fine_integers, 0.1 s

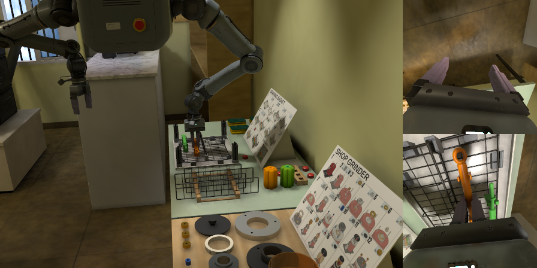R 215 -219 62, 0 0 -100, -11 99 0, 14. L 251 310 251, 0 0 -100, 96 -28 0, 94. Base. Camera -1530 -301 742, 94 3 -34, 1 -100 -4
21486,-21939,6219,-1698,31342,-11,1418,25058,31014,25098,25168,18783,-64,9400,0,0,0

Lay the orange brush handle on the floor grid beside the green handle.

21502,-21920,6123,-1698,31353,-12,2817,25057,31009,25088,25168,18784,-63,9400,1,0,3
